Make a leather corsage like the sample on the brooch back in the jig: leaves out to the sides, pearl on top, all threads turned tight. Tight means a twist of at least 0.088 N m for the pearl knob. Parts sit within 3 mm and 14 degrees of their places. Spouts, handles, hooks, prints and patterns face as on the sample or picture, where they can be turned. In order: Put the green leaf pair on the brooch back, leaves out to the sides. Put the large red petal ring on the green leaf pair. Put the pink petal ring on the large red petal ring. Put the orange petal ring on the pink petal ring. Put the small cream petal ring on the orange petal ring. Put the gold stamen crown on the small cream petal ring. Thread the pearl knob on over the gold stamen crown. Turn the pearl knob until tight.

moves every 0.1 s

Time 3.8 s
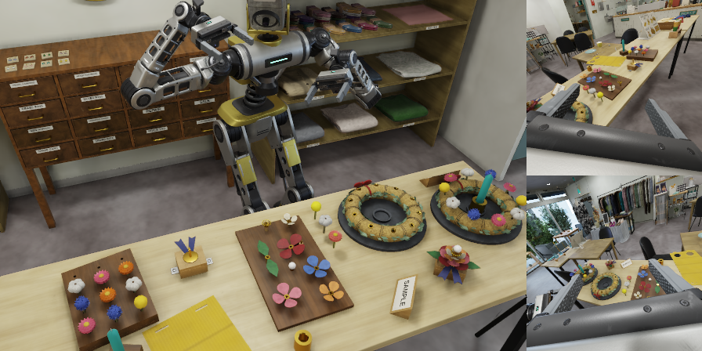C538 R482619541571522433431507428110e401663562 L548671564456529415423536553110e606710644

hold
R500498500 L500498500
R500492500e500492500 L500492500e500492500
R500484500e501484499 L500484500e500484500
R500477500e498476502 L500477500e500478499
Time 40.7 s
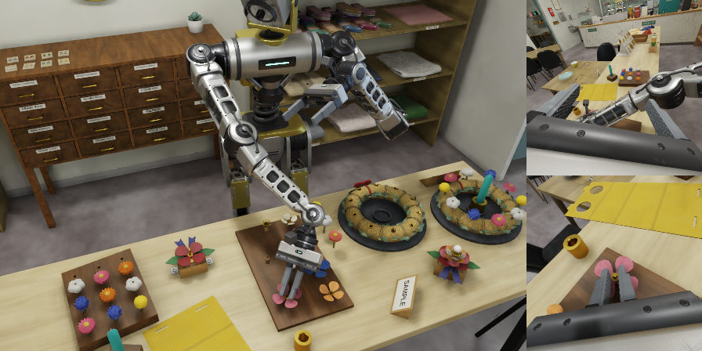C538 R516733420468564430409500541014e485668503 L523646493431529434444537574110e604684551

R499487501
R495475501
R490470505
R478473510
R466478516e446483483
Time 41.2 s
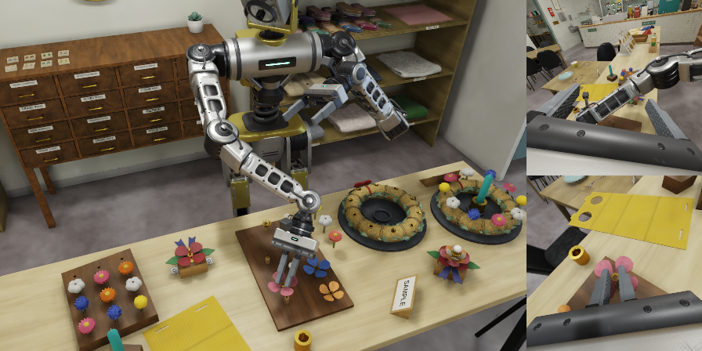C538 R511722422469565431409500541014e469662494 L523646493431529434444536575110e604684551

R458482520e442484488
R454486522e443488495
R453491522e447490500
R453494522
R453497523
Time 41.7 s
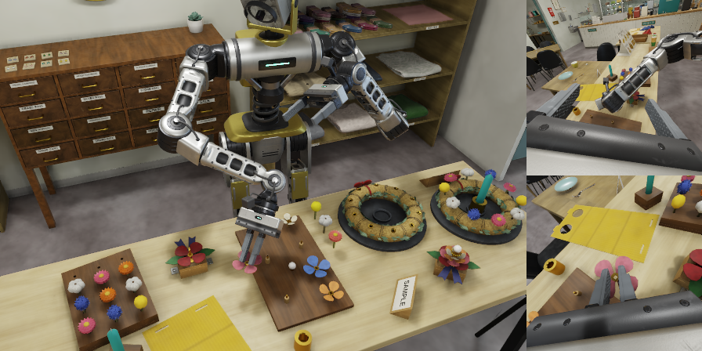C538 R488715433469565431409500541014e440655492 L523646493431529434444536575110e604684550

R453498523499501501500
R453500523
R453501523
R453501522
R455501521
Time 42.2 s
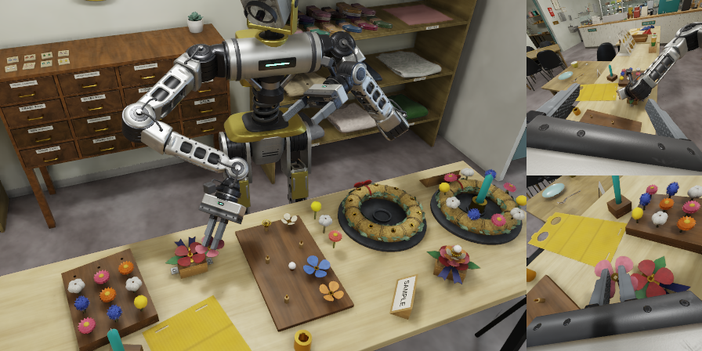C538 R463714446468564430409500541014e415653501 L523646493431529434444536575110e604684550

R462503518
R472507514
R484512508
R493514503
R498509500
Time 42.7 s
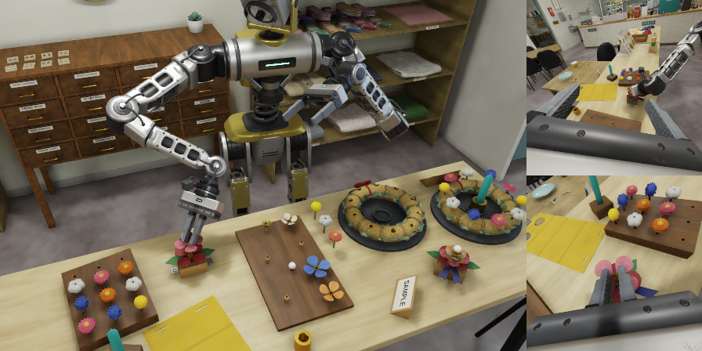C538 R450719452468564431409499542014e405652508 L523646493431529434444536575110e604684550

hold
hold
hold
R500503500
R500505500
R500506501
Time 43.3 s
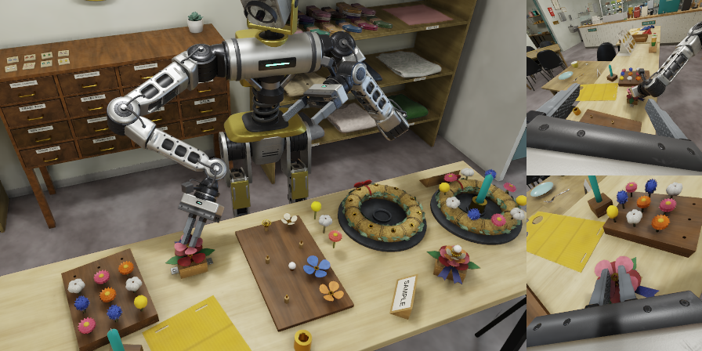C538 R450721452468564431409499542014e405653508 L523646493431529434444537575110e604684550

R500505500
R500505500
R500506500
R500506500e504500497
R500505500
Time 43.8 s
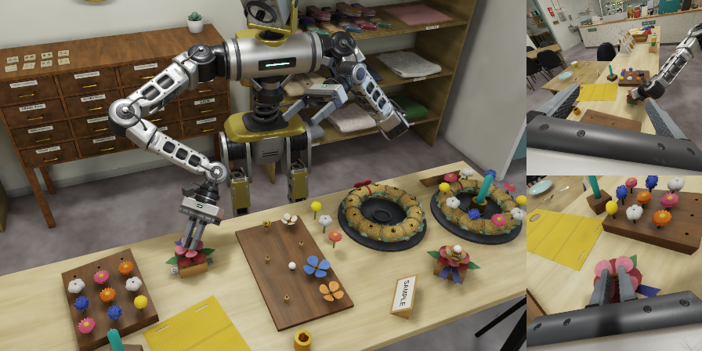C538 R450724452468564431409499542014e406654507 L523646493431529434444537575110e604684550

R500505500
R500506500
R500505500
R500505501
R500505501
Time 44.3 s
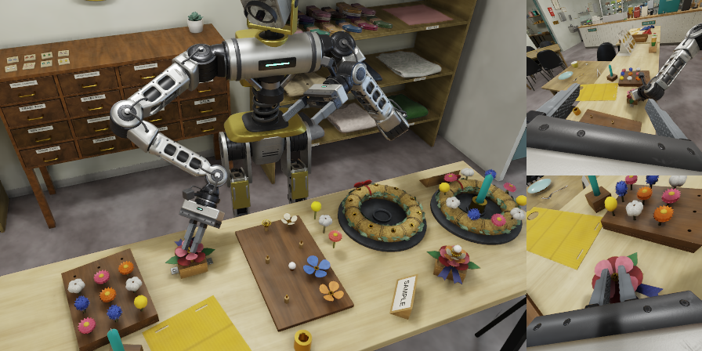C538 R450726452468564431409499542014e407655507 L523646493431529434444536575110e604684550

R500505500
hold
R500501500500501500510
R500500500500501500509
hold
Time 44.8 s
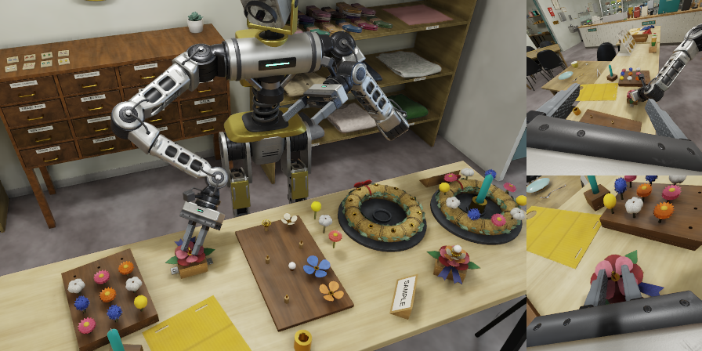C538 R450728452467564431409499542023e408656507 L523646493431529434444536575110e604684550

R500500500
hold
hold
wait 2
R500490500
R501480500500499500504
